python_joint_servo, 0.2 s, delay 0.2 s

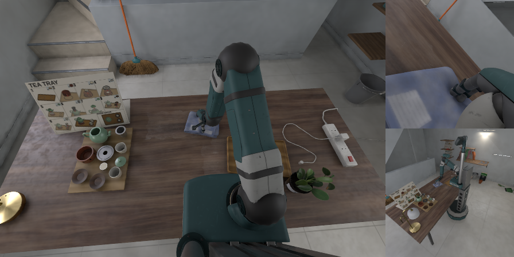R joints -13 51 122 -29 -1, 518 125 24, -2 -1 -100, 97 24 -2, 96, tips 18 -7 123, 21 106 124, 3 107 125. Torso joints 663. Base. Head 0 60. Camera 6 173 848, 50 0 -87, 0 -100 0
arm.servo_j([-0.235, 0.886, 2.137, -0.506, -0.009])
arm.gripper.move(0.096)
arm.move_thumb(0.018, -0.007, 0.123)
arm.move_index(0.021, 0.106, 0.124)
arm.move_middle(0.003, 0.107, 0.125)
torso.move(0.663)
base.move(0.000, 0.000, 0.000)
head.move(0.002, 1.047)

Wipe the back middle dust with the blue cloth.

arm.servo_j([-0.455, 0.921, 2.012, -0.405, -0.002])
arm.move_thumb(0.017, -0.007, 0.123)
arm.move_index(0.022, 0.104, 0.124)
arm.move_middle(0.005, 0.105, 0.126)
